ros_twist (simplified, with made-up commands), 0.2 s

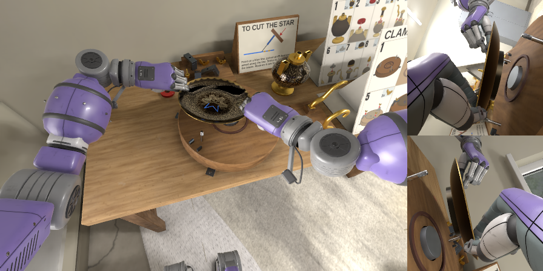R 440 -184 133, 74 -7 -67, 50 73 47, 0, tips 18 41 124, 17 53 124, 7 45 62, -10 43 55. L 550 -28 133, 33 -66 -67, 50 73 -47, 0, tips 18 -38 124, 17 -51 124, 6 -45 63, -10 -43 56. Base. Head -10 58. Camera 150 -13 510, 52 -9 -85, -18 -98 0

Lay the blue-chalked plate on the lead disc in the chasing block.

right_twist: {linear: {x: -0.053, y: -0.156, z: -0.054}, angular: {x: -0.02, y: 0.00, z: -0.01}}
right_gripper: {position: 0.000}
right_thumb: {thumb_x: 0.000, thumb_y: 0.000, thumb_z: 0.000}
right_index: {index_x: 0.000, index_y: 0.000, index_z: 0.000}
right_middle: {middle_x: 0.000, middle_y: 0.000, middle_z: 0.000}
right_ring: {ring_x: 0.000, ring_y: 0.000, ring_z: 0.000}
left_twist: {linear: {x: -0.049, y: -0.156, z: -0.053}, angular: {x: -0.02, y: 0.03, z: -0.04}}
left_gripper: {position: 0.000}
left_thumb: {thumb_x: 0.000, thumb_y: 0.000, thumb_z: 0.000}
left_index: {index_x: 0.000, index_y: 0.000, index_z: 0.000}
left_middle: {middle_x: 0.000, middle_y: 0.000, middle_z: 0.000}
left_ring: {ring_x: 0.000, ring_y: 0.000, ring_z: 0.000}
cmd_vel: {linear: {x: 0.000, y: 0.000}, angular: {z: 0.00}}
head: {pan: 0.00, tilt: 0.00}
